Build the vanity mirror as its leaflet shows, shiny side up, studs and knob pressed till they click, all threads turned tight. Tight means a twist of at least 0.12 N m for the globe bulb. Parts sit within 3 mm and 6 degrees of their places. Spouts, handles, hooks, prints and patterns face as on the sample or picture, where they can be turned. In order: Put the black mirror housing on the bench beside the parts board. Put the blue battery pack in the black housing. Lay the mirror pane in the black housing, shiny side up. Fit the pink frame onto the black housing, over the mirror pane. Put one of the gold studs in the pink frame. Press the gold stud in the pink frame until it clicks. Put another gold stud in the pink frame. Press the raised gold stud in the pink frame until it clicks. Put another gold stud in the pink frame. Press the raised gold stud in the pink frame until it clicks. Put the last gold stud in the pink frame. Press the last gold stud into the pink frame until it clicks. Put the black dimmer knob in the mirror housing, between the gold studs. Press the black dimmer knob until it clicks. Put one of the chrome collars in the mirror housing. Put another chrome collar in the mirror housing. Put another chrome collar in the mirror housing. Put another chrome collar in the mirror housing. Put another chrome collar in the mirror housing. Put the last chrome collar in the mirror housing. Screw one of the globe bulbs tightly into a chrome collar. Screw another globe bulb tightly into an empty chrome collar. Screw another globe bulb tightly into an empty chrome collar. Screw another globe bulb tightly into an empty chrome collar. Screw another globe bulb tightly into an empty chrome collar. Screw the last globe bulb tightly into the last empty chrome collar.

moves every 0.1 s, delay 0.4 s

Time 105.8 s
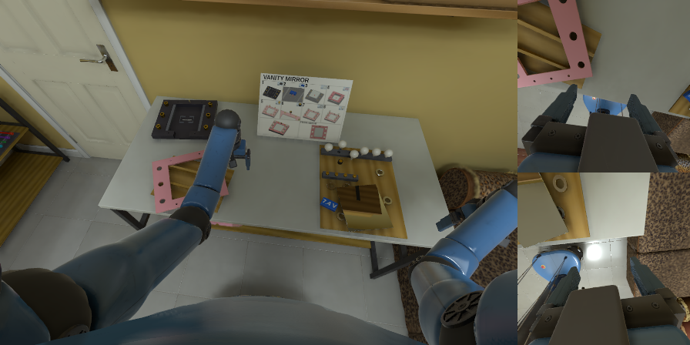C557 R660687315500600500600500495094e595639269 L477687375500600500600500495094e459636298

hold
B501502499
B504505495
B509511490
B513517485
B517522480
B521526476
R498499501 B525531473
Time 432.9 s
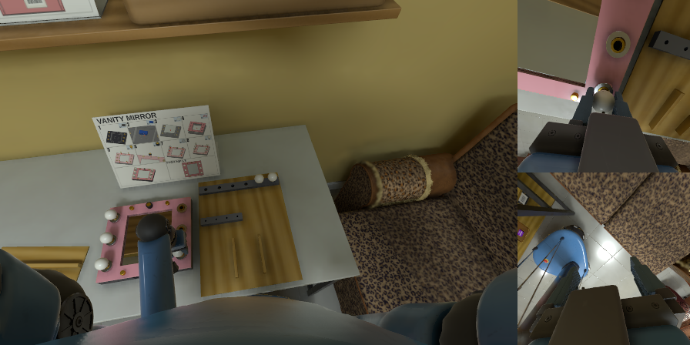C557 R628695225500600500590500456094e552653241 L434705301500600501600500510036e453650222

L500500498500551500500
L500500498500550500500
L499500498500548500500
L499500498500537500500
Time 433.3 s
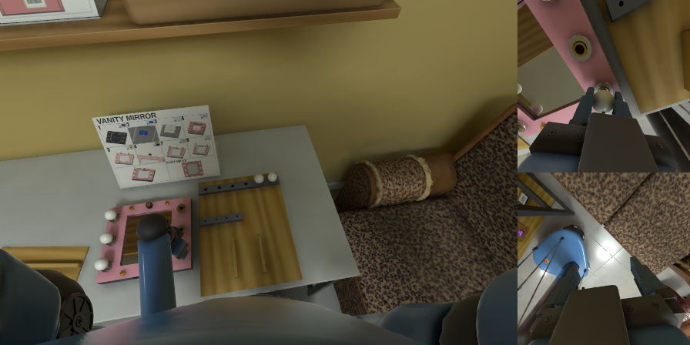C557 R628695225500600500590500456094e552653241 L434705301500600500584500446036e453650223

L499500498500524500500
L499500498500517500500
L499500498500516500500
L499500499500517500500
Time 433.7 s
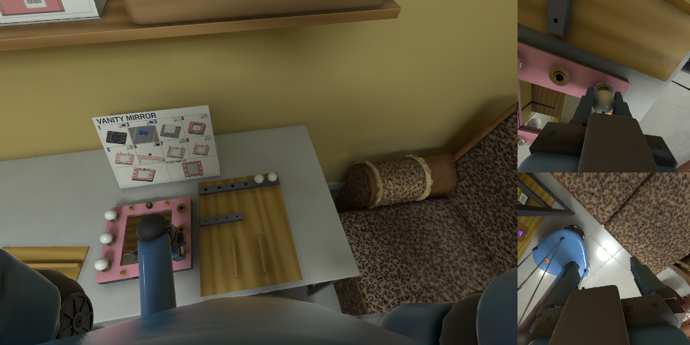C557 R628695225500600500590500456094e552653241 L434705300501600500522500402036e453650223

L499500499500519500500
L499500499500531500500
L499500499500544500500
L499500499500549500500
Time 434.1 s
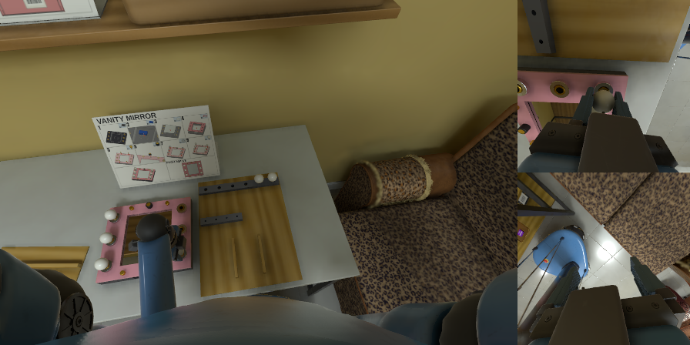C557 R628695225500600500590500456094e552653241 L434705300501600500495500400036e453650223

L499500499500547500511
L499500499500533500500
L499500499500518500500
L500500499500511500500
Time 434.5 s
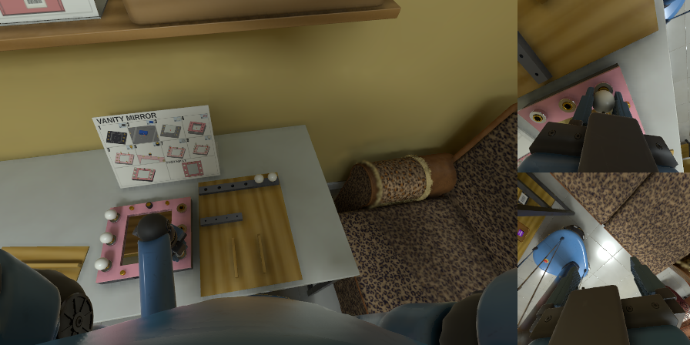C557 R628695225500600500590500456094e552653241 L434705300500600500440500420036e453650223

L500500500500509500500
L500500501500509500500
L500500501500508500500
L500500500500505500500
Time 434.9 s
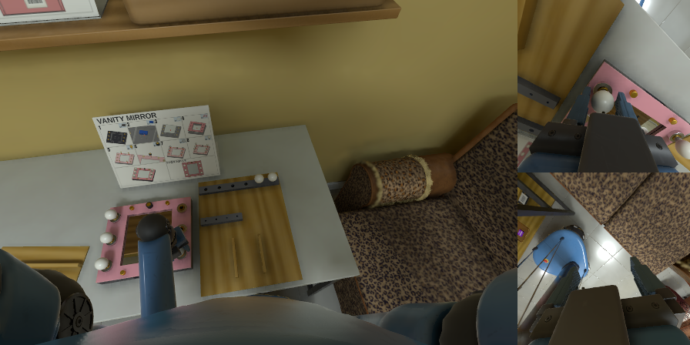C557 R628695225500600500590500456094e552653241 L434705300500600499416500445047e453650223

hold
hold
L500499500500488500500
L500500500500474500500
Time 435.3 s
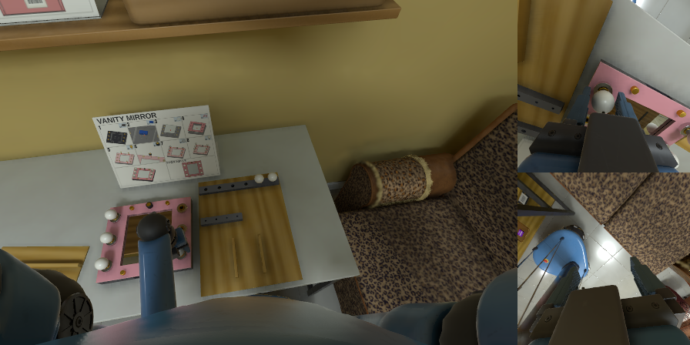C557 R628695225500600500590500456094e552653241 L434706300500600499410500457047e453651223

L500500500500463500500
L500500500500454500500
L500500500500450500500
L500500500500449500500
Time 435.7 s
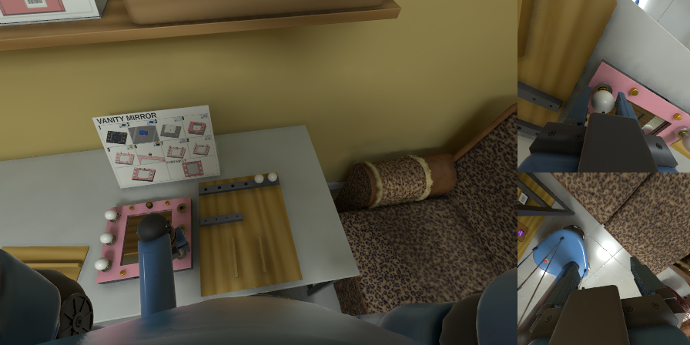C557 R628695225500600500590500456094e552653241 L434705300500600499416500446047e453651223

L500499500500449500500
L500499500500449500500
L500500500500449500500
L500500500500450500500
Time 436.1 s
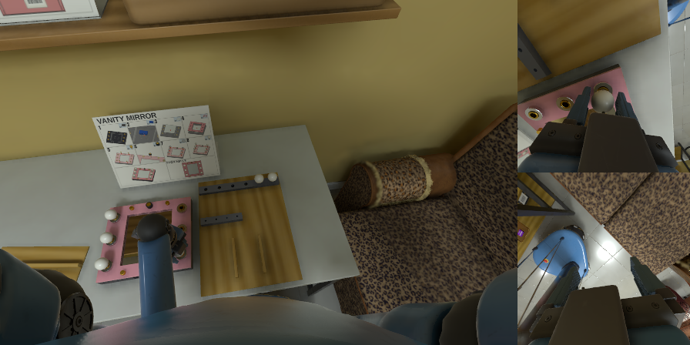C557 R628695225500600500590500456094e552653241 L434706300501600500480500402047e453650223

L500500500499450500500
L500500500499449500500
L500500500500449500500
L500500500500449500500
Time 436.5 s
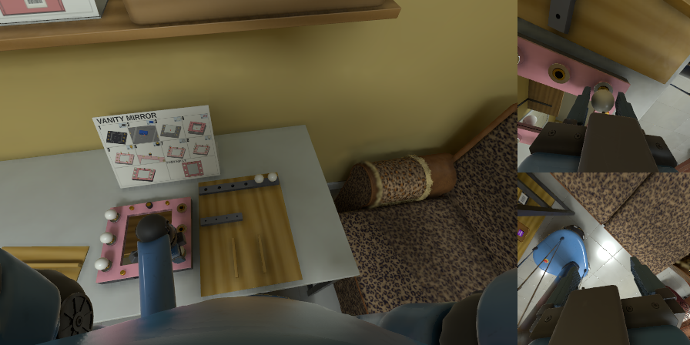C557 R628695225500600500590500456094e552653241 L434705300501600500546500411047e453650223

L500500500500449500500
L500500500500449500500
L500499500500449500500
L500499500500449500500
